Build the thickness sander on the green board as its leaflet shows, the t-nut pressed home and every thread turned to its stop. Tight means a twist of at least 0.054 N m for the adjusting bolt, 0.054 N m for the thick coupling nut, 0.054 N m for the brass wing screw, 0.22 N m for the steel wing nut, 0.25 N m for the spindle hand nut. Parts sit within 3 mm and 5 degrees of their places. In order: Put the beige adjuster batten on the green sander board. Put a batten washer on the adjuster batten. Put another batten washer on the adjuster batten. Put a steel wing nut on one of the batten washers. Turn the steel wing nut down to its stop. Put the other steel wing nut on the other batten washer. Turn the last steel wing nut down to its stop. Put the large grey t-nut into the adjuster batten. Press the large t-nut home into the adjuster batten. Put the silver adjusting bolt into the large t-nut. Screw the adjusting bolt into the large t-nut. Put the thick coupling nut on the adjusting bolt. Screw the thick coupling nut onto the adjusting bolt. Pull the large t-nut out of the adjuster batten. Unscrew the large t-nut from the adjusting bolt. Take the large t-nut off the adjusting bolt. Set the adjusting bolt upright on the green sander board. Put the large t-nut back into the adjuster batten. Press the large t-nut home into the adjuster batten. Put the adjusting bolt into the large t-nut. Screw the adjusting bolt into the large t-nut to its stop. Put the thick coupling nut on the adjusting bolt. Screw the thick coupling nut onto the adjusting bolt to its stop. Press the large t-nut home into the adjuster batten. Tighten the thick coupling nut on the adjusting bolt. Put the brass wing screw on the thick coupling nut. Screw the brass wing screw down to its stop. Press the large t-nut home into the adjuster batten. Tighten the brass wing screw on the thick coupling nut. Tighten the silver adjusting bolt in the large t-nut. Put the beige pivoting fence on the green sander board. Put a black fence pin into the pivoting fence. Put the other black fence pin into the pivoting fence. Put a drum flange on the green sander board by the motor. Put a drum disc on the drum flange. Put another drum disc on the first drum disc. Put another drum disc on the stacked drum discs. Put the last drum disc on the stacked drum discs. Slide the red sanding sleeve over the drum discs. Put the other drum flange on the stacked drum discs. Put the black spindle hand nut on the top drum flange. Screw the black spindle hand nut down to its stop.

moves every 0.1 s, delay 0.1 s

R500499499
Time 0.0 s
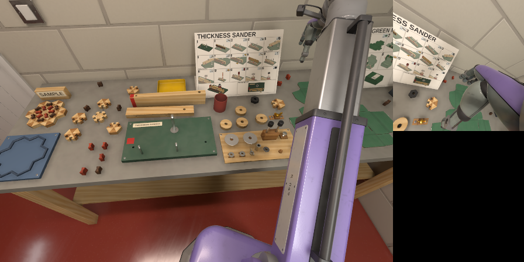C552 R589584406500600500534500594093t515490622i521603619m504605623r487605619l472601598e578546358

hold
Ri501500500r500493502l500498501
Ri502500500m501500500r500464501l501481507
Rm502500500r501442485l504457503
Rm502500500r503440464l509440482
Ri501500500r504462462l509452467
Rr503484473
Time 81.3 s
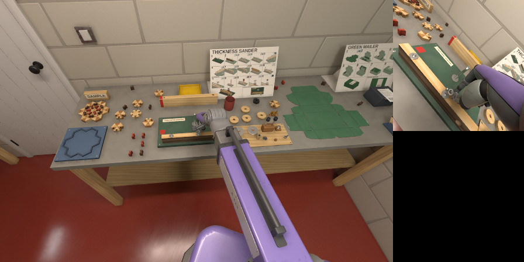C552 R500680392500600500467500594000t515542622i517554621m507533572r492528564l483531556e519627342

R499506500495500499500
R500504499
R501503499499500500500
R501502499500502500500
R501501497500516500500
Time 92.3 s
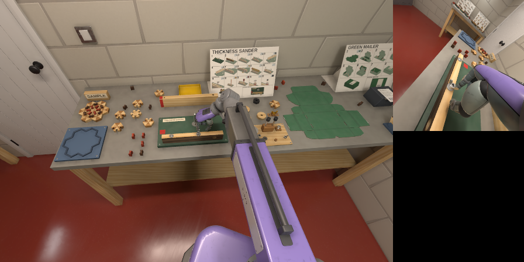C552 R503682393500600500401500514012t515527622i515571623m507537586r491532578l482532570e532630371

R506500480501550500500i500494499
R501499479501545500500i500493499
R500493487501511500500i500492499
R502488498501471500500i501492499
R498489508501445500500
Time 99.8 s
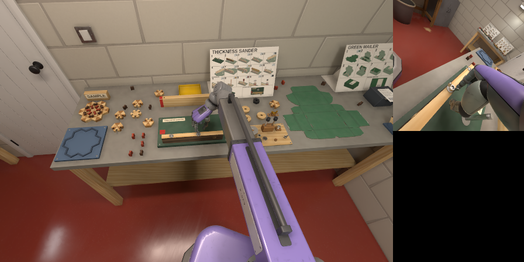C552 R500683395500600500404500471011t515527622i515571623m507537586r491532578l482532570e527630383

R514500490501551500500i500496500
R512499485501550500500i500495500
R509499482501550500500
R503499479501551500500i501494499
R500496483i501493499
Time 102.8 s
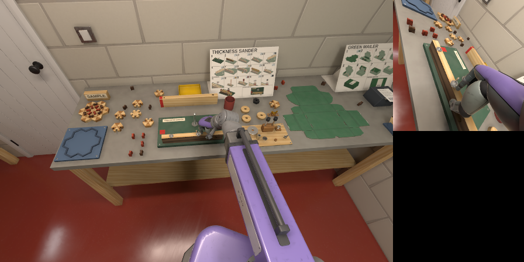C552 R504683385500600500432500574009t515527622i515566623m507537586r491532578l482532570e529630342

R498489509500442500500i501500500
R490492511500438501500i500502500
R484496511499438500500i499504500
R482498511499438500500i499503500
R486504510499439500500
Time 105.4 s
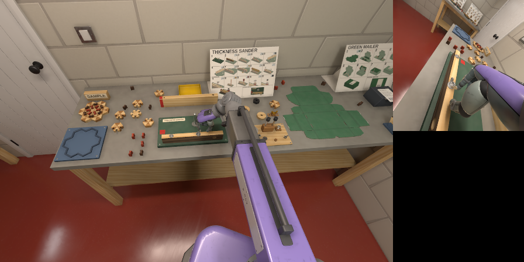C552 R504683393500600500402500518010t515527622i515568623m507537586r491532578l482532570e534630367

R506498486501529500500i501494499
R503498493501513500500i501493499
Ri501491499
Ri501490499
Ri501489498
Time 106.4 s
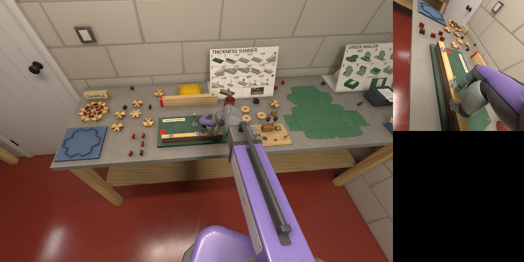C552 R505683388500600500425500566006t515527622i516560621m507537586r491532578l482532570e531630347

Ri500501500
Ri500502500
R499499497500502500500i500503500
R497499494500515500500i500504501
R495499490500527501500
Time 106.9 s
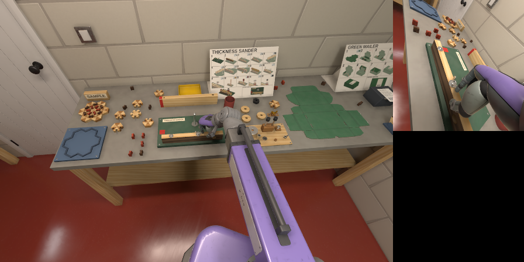C552 R505683387500600500430500571006t515527622i516560621m507537586r491532578l482532570e530630346

R495499491501522501500
R496499494501510501500
R497499497500502500500i500503500
R497499498
Ri500504500
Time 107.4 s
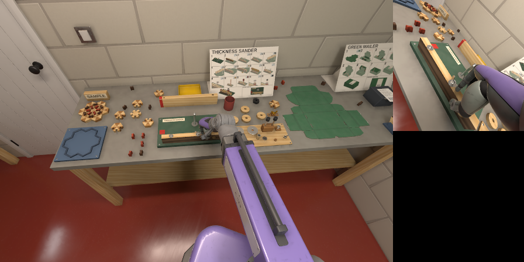C552 R504683385500600501450499587007t515527622i516562622m507537586r491532578l482532570e525630338

hold
R496499496500505501500i500503501
R494499494500515501500
R493499493500517501500i500502501
R493500495500510500500
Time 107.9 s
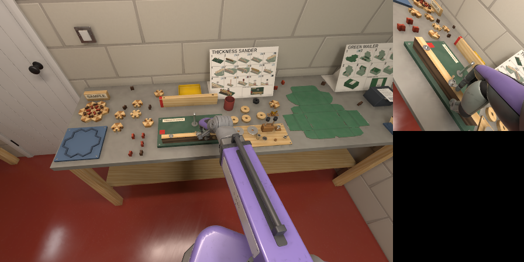C552 R503683384500600501462499592007t515527622i516563622m507537586r491532578l482532570e523630336

hold
hold
hold
R494500497499505501500i500502500
R493500496499510501500
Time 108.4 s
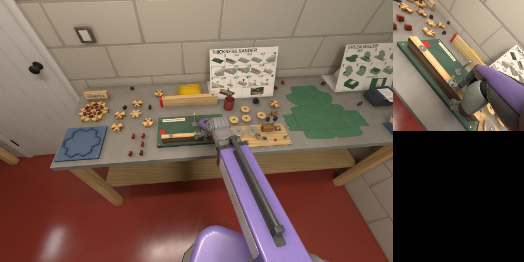C552 R503683384501600501468499595008t515527622i516563622m507537586r491532578l482532570e521630334

R493500496500509501500i500503500
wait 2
Ri501501500
hold
R494500499500502500500i501500500
R493499497500507500500i501499500
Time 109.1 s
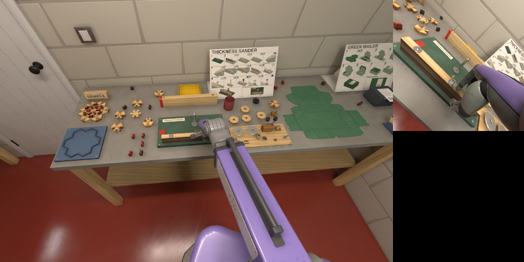C552 R502683383500600501478499598008t515527622i515564622m507537586r491532578l482532570e518630332

R492499497500508501500i501498500
R493499498500505501500i501497500
Ri501496500
Ri501495500
hold
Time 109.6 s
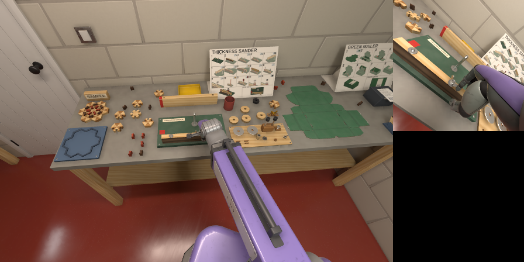C552 R502683383501600501488499599008t515527622i515564622m507537586r491532578l482532570e515630331

R495500499500496501500t500502500i501499500
R498500501499482501500t500506500i500499500
R502499505499466501500i500499500
R505499508500457501500t501505499i501494499m500499500r500499499l501500500
R505498508500457501500t501511496i502488497m500498496r500499496l501500497
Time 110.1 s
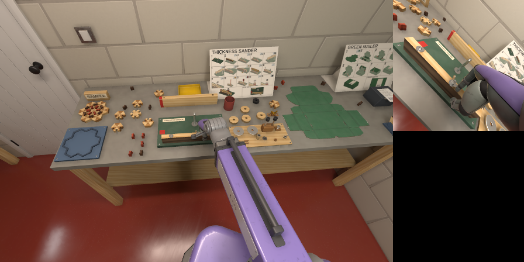C552 R503683384500600500467500594002t515532622i516562622m507537586r491532578l482532570e520630335

R504491505500471500500t500501500i500503500m499500500r500500499l500500501
R504484502t499498501i499506501r500500501
R515478500i499508502l500501502
R528476501i500502501m500500501
R544479503
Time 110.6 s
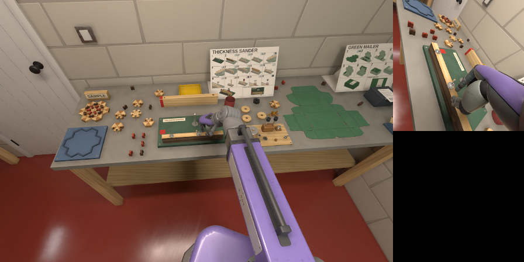C552 R506678386500600500433500574000t515534622i516563622m506536586r491531578l481532570e531626343

R553484504t500499500i500499500
R558489505500501500500
R559492505
R560495505500501500500
R560497505
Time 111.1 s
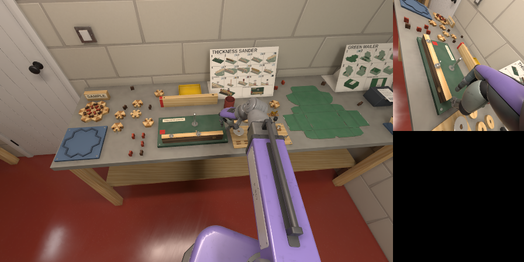C552 R531671388500600500433500575001t515533622i516562622m506536587r491531579l481533570e551620345

R560499505
R560501505500501499500
R559503505
R559505505500501499500
R559507505
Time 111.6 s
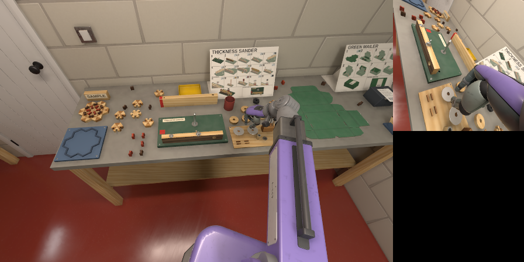C552 R561671391499600501434499575001t515533622i516562622m506536587r491531579l481533570e575620348

R559508505
R558510504500501499500
R558512504
R557515504500501500500
R555518505500501500500
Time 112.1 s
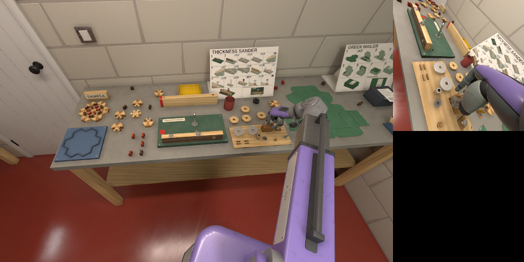C552 R590676394500600501435499576001t515533622i516562622m506536587r491531579l481533570e600624352

R553523505
R549527504500501499500
R539530503
R527529501
R513518500
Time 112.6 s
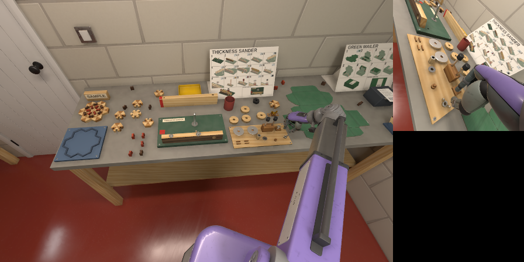C552 R616688396499600500436499577001t515533622i516562622m506536587r491531579l481533570e622635356

hold
R500499499
hold
hold
hold
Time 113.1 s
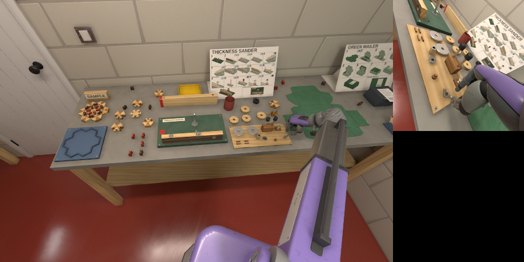C552 R619693396500600500436500577001t515533622i516562622m506536587r491531579l481533570e625639357

hold
R499499499
hold
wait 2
R500493499500511500500
R501489498500520500500
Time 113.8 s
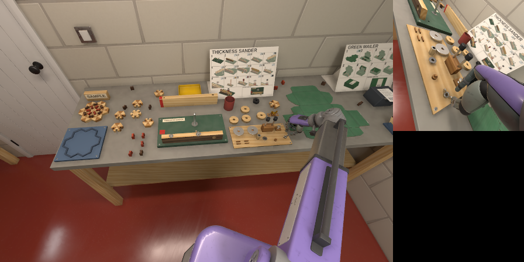C552 R619693396500600500437500577001t515533622i516562622m506536587r491531579l481533570e625639357

R500496498500521500500
R501507499500515500500
R500509499500508500500
hold
hold
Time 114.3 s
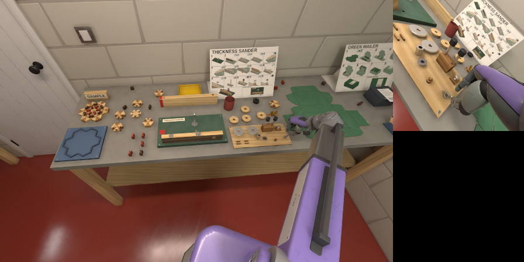C552 R619693396499600500459500591001t515533622i516562622m506536587r491531579l481533570e620639352

R500499499
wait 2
R500503499
R501507499500500499500
R501509499
R501509499
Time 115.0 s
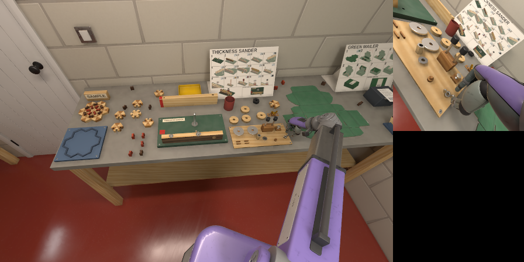C552 R619695396500600500459500591001t515533622i516562622m506536587r491531579l481533570e620640352

R501508499
R501506499
R500503499
hold
hold
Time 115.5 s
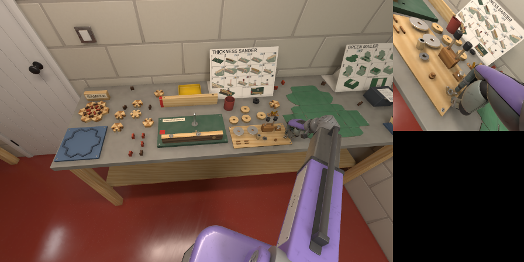C552 R619699396501600500459500591001t515533622i516562622m506536587r491531579l481533570e620644352

hold
Rt500503500i500497499
Rt500505500i500495499
Ri500497499
Rt500504500i499504501
Rt501504500i500502500
Rt500504500i499504501
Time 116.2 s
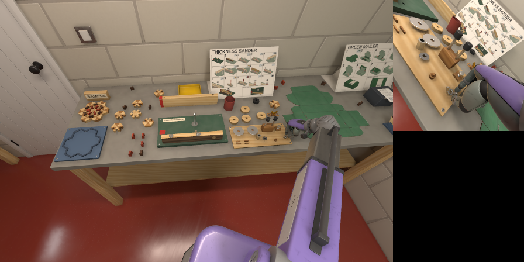C552 R619699396501600500459500591000t515538622i516561622m506536587r491531579l481533570e620644352

Rt500504500
Rt500504500
Rt500504500i500498500
Ri501496499
Ri501495499
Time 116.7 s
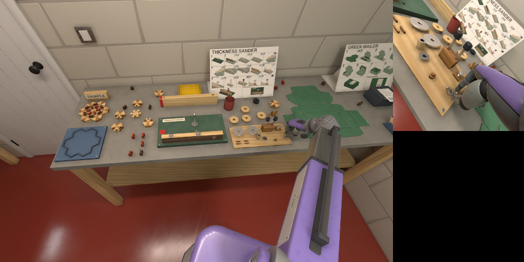C552 R619699396501600500459500591000t515540623i516562622m506537587r491531579l481533570e620644352

hold
Ri499504501
hold
Ri500502501
Ri501497500
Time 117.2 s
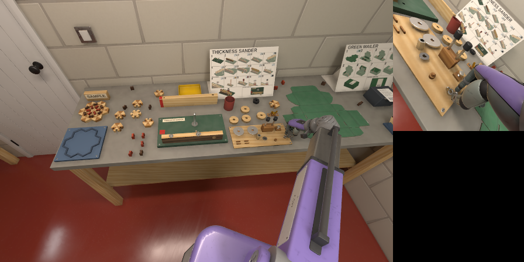C552 R619699396501600500459500591000t515540623i516563622m506537587r491531579l481533570e620644352

Ri501496499
Ri500495499
hold
Ri500499500
Ri501497499
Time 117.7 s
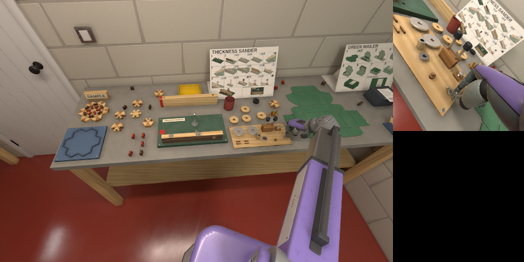C552 R619699396501600500459500591000t515540623i516557621m506537587r491531579l481533570e620644352

Ri501496499
Ri500501500
Rt501511495i501494498m500499498r500500498l501500499
R500495499t502519491i502486495m501498496r500499496l501499496
R498488498t502523489i503481493l502499496
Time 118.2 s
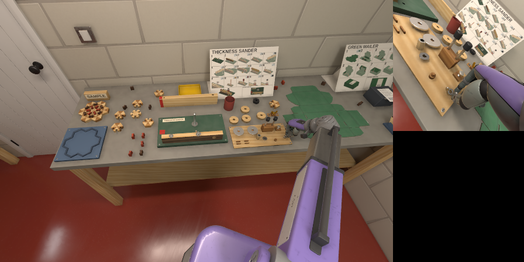C552 R619699396501600500459500591000t516542622i517556621m506537586r491531578l482532570e620644352

R491477492m500498496r500499496l502499496
R481469486m500498496r500499496l502500496
R466466482500499500500m500498496r500499496l501499496
R454470481m500498496r500499496l501499496
R446474482m500498496r500499496l500499496
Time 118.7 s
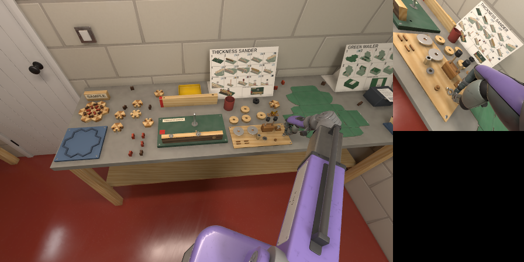C552 R610686391501600500459500591000t515542622i517555621m506537584r492529572l484531563e613634347

R444479484500499501500
R442481486500498501500m501498496r500499496l500500498
R441484488m501498496r500499496l500501498
R440487489
R440488491500499501500m500499496r500500497
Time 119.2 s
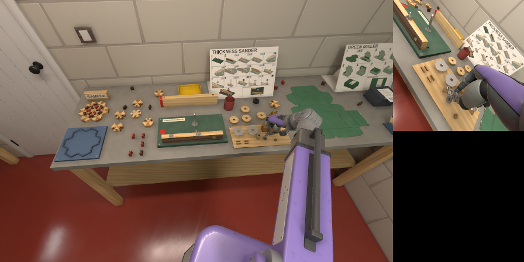C552 R581677384501600500457500590000t515542622i517555621m506536582r492528567l483531558e588625338

R440490497500498501500
R440491503
R440493508500499500500m500499496r500501498l501500500
R439494510
R439495509500499501500i503482493m501499496r500501497
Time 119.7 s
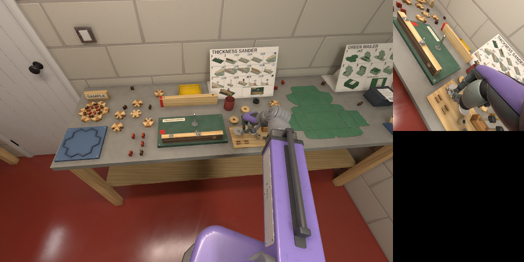C552 R550672385501600500456501590000t515542622i517555621m506536579r492528565l483531557e563621336

R439495506t503521490m501499496
R438496503501498501500
R440498500m500499496
R439499496
R439499493500499501500
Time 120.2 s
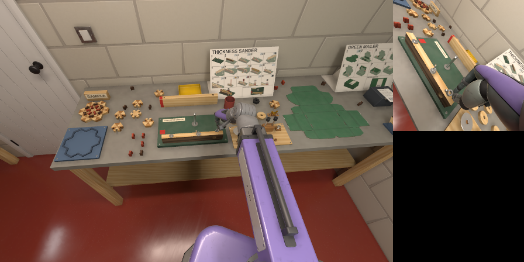C552 R519671387501600500454501589000t515542622i519554621m507535574r492529564l483531556e539620339

R439500489t504522489m500499498
R440501488500499501500
R440504490500498501500
R440506496t505522489m500499498
R441509505
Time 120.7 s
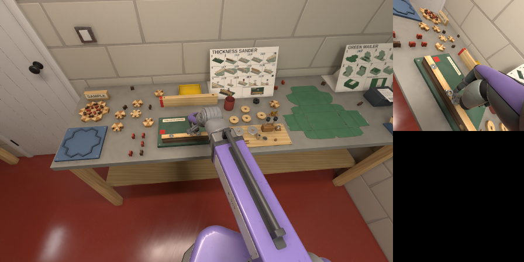C552 R489672383501600500452501588000t515542622i519554621m507534572r492529564l483531556e515620336

R443512511500499501500
R454517514m500499498
R468520514
R484514509
R495505504501499501500
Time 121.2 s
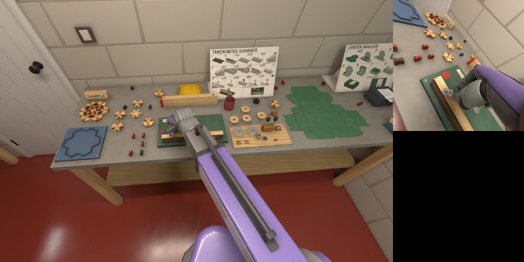C552 R465680388501600499451501587000t515542622i519554621m507533571r492529564l483531556e494627343

hold
hold
Rt506522489
hold
hold
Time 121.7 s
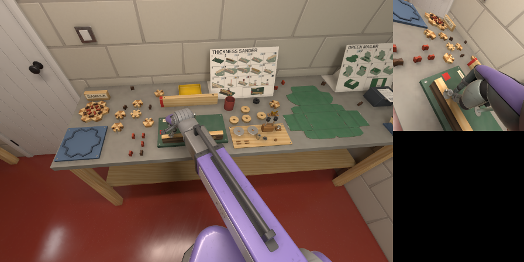C552 R465681389501600500450500587000t516542622i519554621m507533571r492529564l483531556e493628344

hold
hold
R502499500
hold
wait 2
R501499500498500500500
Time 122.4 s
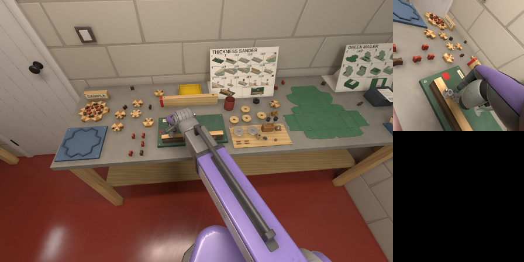C552 R465681389500600500450500587000t516542622i519554621m507533571r492529564l483531556e493628344

R501500501496500500500
R501502501496500500500
R501503500
R501503499
R501502499500503500500
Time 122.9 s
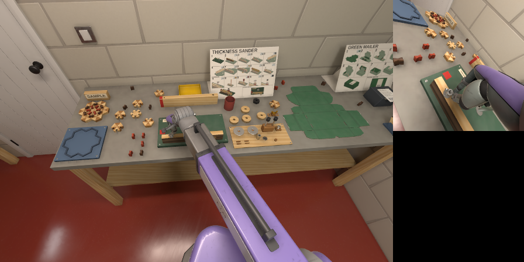C552 R465682389500600496450504587000t516542622i519554621m507533571r492529564l483531556e493628347

R502501498500516500500
R502500496500531500500
R502500494500545499500t506522489
R501500493500554499500
R501500493501558499500
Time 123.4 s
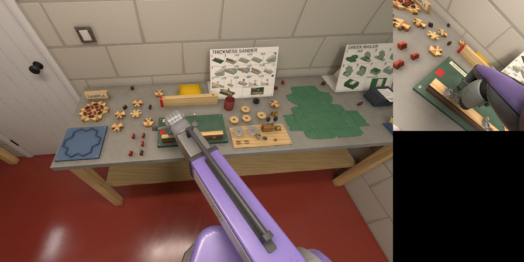C552 R466683388499600495495505600000t517542622i519554621m507533571r492529564l483531556e486629342

R499499493501558499500
R498499494501559499500
R497500494500559499500
R496500495500559499500
R495499496500558499500
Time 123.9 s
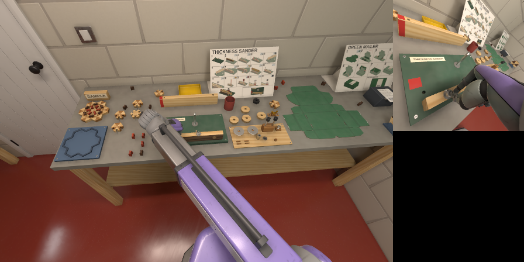C552 R465683385495600499582505558000t516542622i519554621m507533571r492529564l483531556e464629345

R495499498499552499500
R495499499499543499500
R497499500499526500500
Rt509521489
R500499500500502500500
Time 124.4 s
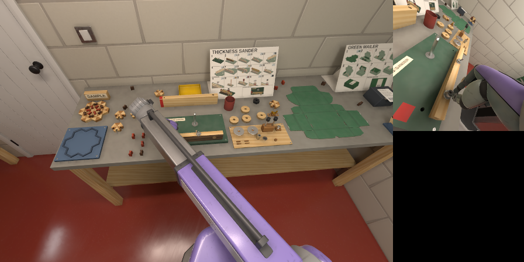C552 R463683384496600502600504491000t515542622i519554621m507533571r492529564l483531556e452629361

hold
hold
R500498501
R500497501
hold
R500497501
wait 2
Rt505511495i500491497r500500499
Rt501500500i500499500m500500501r500499500l499500500
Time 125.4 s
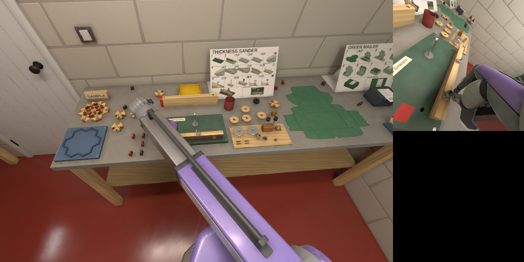C552 R463682384497600502599504491000t516542622i519554621m507533570r492529564l483531556e452629362

Rt500499500i500501500m500500501r499500500l499500500
Rm500500499r500501500l501500500
Rt501500500m500500499r500501500l501500500
Rt500499500i501500500
Rt501495500i500504501m500500501l500500501
Rt500491499i498508501m500501508r500500503l500499505
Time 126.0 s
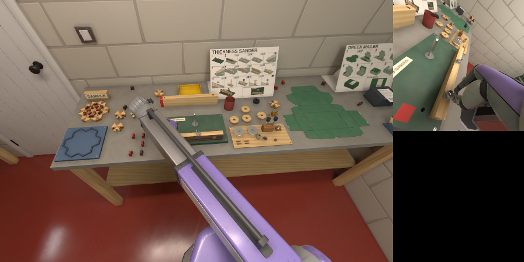C552 R463682384496600502599504491000t515540623i519557621m507533570r492529565l483531556e452629362

Rt500490499i497510501m500502509l499500510
Rt499491500i497508501m500502509r499501509l500500506
Rm500502508l500500504
Rm500501507r499501507l500502507
Rm500501505r500501505
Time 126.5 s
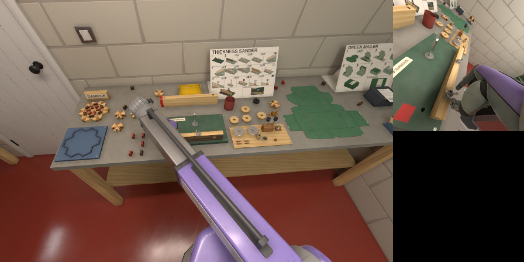C552 R463682384496600502599504491008t515528622i516568623m507535582r492530573l482531564e452629362

Rr500501503l500501502
Rl500501502
hold
hold
R501493495500477500500
R502488492500454500500l500500501
